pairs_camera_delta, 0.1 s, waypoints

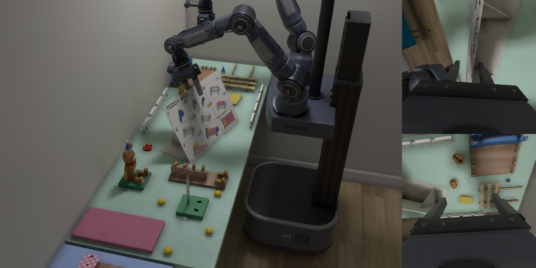R 19 -460 2228, 0 82 57, 25 -55 80, 110. L -22 -170 1997, 39 88 27, -73 12 68, 43. Base. Camera 1191, 0 -82 -57

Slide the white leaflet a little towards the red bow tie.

R: position x=+0 y=+0 z=+0 rotation rx=+0.0 ry=+0.0 rz=+0.1 | L: position x=+1 y=-1 z=+1 rotation rx=+0.0 ry=+0.2 rz=-0.3 grip=-40 | base forward=+0 left=+0 turn_left=+0.0
